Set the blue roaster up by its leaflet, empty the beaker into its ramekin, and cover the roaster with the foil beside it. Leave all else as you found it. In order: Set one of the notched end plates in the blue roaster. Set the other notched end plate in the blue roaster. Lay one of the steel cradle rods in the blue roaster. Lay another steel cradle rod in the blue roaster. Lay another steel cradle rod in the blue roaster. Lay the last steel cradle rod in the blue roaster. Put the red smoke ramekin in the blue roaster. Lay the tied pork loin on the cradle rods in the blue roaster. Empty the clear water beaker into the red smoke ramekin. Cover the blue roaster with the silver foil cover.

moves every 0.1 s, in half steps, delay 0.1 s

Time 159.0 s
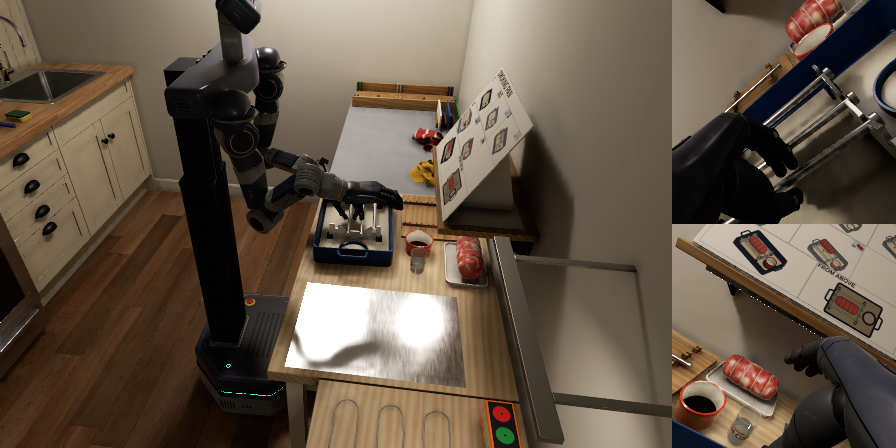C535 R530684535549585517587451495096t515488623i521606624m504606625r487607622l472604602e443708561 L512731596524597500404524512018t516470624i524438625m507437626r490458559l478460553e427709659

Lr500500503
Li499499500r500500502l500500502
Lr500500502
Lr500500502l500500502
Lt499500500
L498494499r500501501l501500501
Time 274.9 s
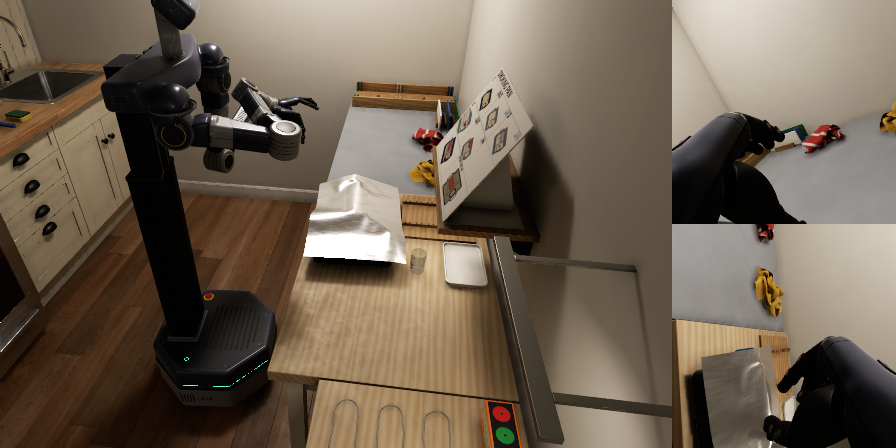C535 R465676626537583459582492557015t515526624i515568625m506544574r490540566l479539559e461646564 L468696728568573506432566468096t515509624i521397625m504396625r488396622l473398604e387710657

hold
hold
hold
hold
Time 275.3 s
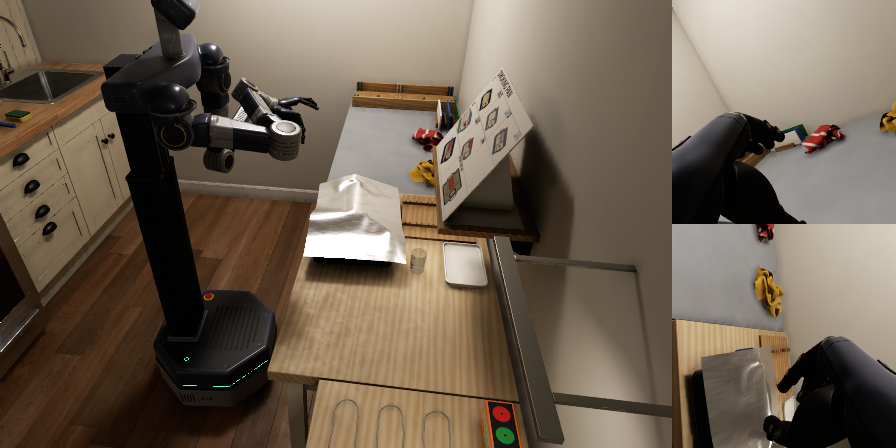C535 R465676626537583459582492557015t515526624i515568625m506544574r490540566l479539559e461646564 L468696728568573506432566468096t515509624i521397625m504396625r488396622l473398604e387710657

hold
hold
hold
hold
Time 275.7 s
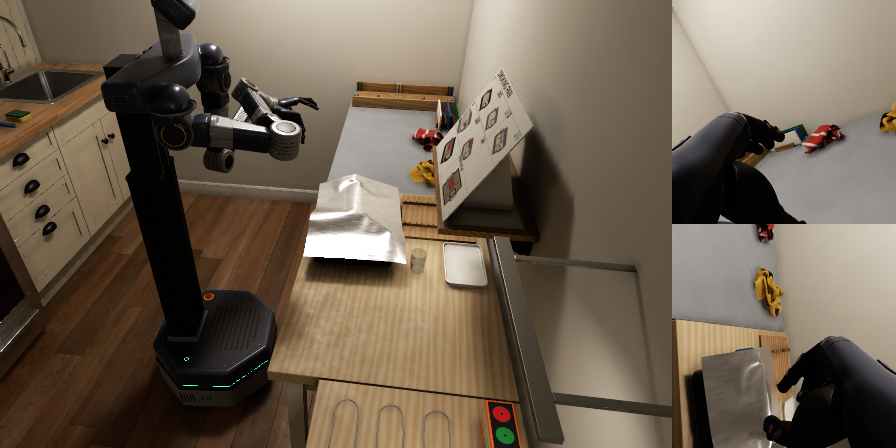C535 R465676626537583459582492557015t515526624i515568625m506544574r490540566l479539559e461646564 L468696728568573506432566468096t515509624i521397625m504396625r488396622l473398604e387710657

hold
hold
hold
hold
